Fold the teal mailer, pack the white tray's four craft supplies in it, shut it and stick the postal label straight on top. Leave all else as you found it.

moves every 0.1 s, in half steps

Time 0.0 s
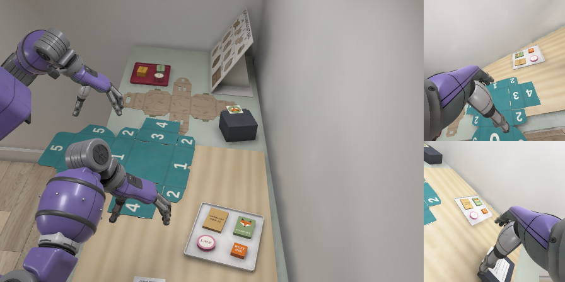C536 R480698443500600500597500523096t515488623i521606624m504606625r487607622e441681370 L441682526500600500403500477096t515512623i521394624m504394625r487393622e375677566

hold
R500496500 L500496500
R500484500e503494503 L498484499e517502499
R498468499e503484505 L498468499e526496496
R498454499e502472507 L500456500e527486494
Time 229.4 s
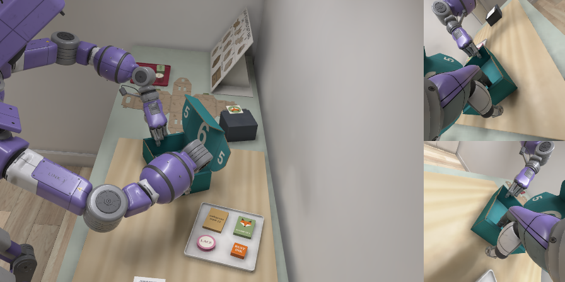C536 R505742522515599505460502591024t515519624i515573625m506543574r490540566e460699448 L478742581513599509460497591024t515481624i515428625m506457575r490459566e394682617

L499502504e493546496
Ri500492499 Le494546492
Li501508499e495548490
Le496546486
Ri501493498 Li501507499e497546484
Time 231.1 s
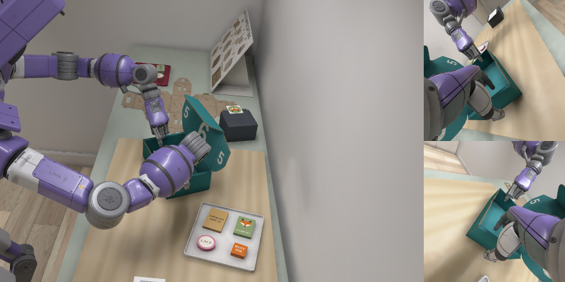C536 R504738526516599504460503591036t515511624i515582625m506543574r490540566e460697449 L479738578513599509460497591036t515489624i515418625m506457575r490459566e395695613

R507440490507494490500 L496440511502504486500
R515466492514490481500 L503464516503510476500
R525482493520488475500 L509484524506514468500
R530488492522486471500 L513490527506514466500
R531492489522484471500 L513492527507514464500
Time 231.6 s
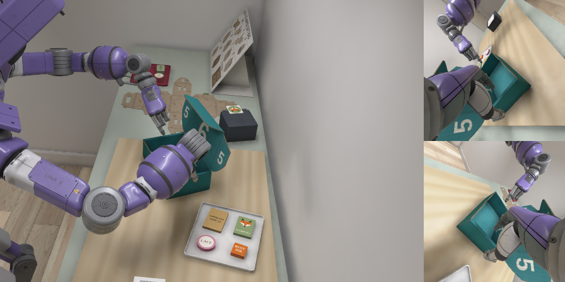C536 R509728524533592520451498587037t515511624i515583625m506543574r490540566e459696444 L481728583536593511468501595037t515489624i515417625m506457575r490459566e390694617

R531492489522484471500 L514490528507512464500
R533494489522486471500 L514492528507512464500
R532492491523486472500 L516492528507514464500
R534492492521486473500 L519494525507514464500
R533492494521486473500 L521492525507512464500
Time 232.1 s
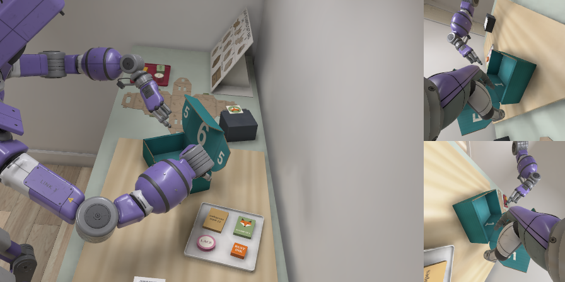C536 R518725522550576542439496579037t515511624i515583625m506543574r490540566e456700440 L487725590565576510480504598037t515489624i515417625m506457575r490459566e383698619

R532494497522486471500e494514498 L522494524507512464500
R531494501522486471500e497514503 L523494522506514466500
R532494506522486471500 L525494520506514466500
R532494512522486471500 L530492520507514464500
R530494518522486471500 L530496518507512464500
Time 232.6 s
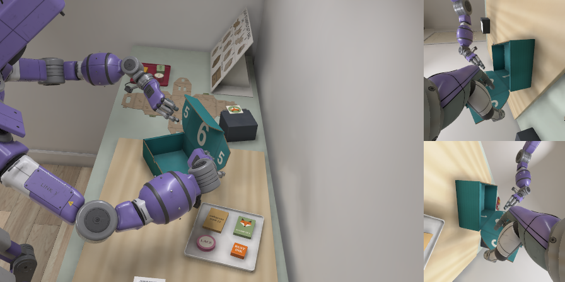C536 R527722524559552562429498570037t515511624i515583625m506543574r490540566e455704442 L494722595585552505493502600037t515489624i515417625m506457575r490459566e381704617

R528496519520486475500 L529496513506512466500
R519498514514490483500 L519496508505508478500
R508498507 L508498502
hold
hold
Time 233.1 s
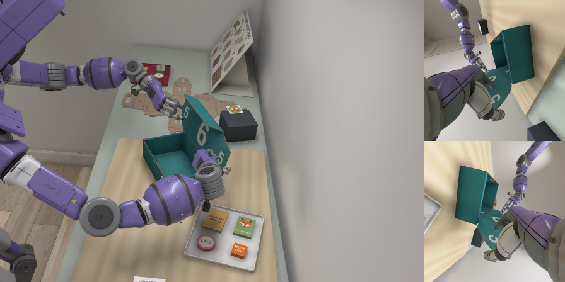C536 R530721527560541569425500566037t515511624i515583625m506543574r490540566e456706448 L497721597591541502498500600037t515489624i515417625m506457575r490459566e383708614

hold
hold
hold
R499498497 L498500499
hold
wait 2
